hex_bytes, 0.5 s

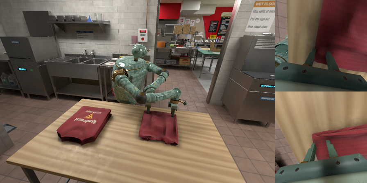R 314 644 888, 1 100 0, -19 0 -98, 35. L 107 645 930, 1 100 0, -20 0 -98, 35. Base. Camera 1467, 1 43 90, 100 -2 0

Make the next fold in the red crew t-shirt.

80080C819800800800BFB80180881A800800800C08800800800
